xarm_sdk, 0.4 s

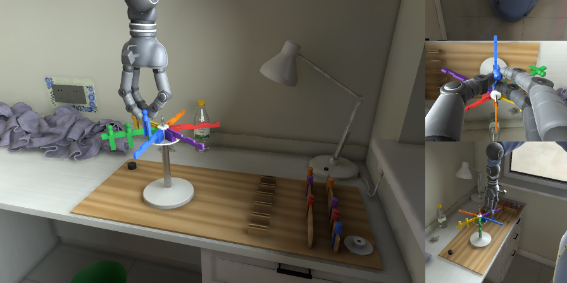R 598 -270 320, -1 5 -100, 7 100 5, 2, tips 0 -12 176, 15 16 178, -15 8 175. Base. Camera -56 -614 558, 88 24 -41, 25 -97 -1
arm.set_servo_cartesian([598.0, -269.8, 319.6, 177.1, -0.7, 175.8])
arm.set_gripper_position(9)
arm.move_thumb(0.0, -11.9, 175.8)
arm.move_index(15.2, 16.1, 178.4)
arm.move_middle(-15.2, 8.2, 175.2)
base.move(0.0, 0.0, 0.0)

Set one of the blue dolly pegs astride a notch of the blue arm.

arm.set_servo_cartesian([596.4, -270.1, 315.4, 176.5, -0.9, 175.8])
arm.set_gripper_position(0)
arm.move_thumb(0.0, -5.9, 172.8)
arm.move_index(15.2, 4.9, 174.2)
arm.move_middle(-15.2, 8.9, 174.8)
